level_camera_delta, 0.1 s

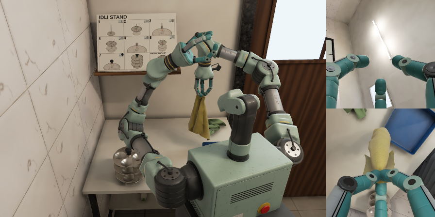R 186 602 1159, 1 100 -1, 0 -1 -100, 0, tips 0 -6 147, 6 2 146, -9 6 147. L 160 263 908, 80 -56 -22, -4 -40 91, 40, tips 0 28 146, 24 -14 147, -24 -14 146. Base. Camera 959, -1 51 86, 100 2 0

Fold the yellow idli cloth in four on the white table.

R498500499500495500505t500515491i483492489m519488488 L510518499500494518501t500500501i500500500m500500500 B500500500
